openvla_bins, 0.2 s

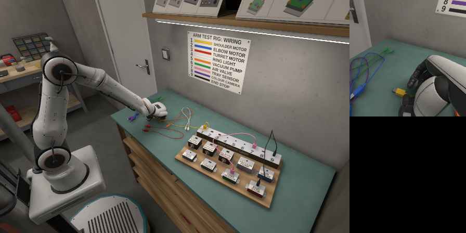R -145 4 1204, -24 51 82, 70 -49 51, 7, tips 25 46 153, 25 88 156, 9 62 104, -14 57 92, -30 55 84. Base. Camera 731, -7 -80 -60

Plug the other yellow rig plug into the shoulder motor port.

123 129 137 128 128 128 0 129 132 126 129 124 127 128 128 123 128 128 125 128 129 125 128 128 128
